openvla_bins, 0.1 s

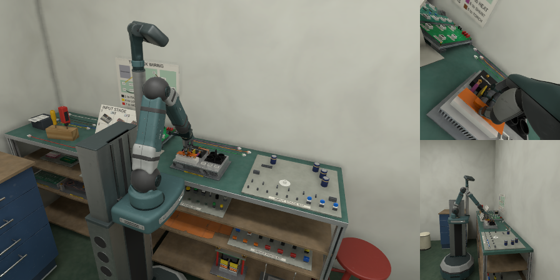R -127 65 1531, -9 88 46, 37 -40 84, 5, tips 19 35 124, 28 55 125, 8 54 123. Base. Camera 867, 4 -89 -45

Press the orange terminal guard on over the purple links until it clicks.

128 128 128 128 128 128 0 128 128 128 128 129 129 128 129 128 128 128 128
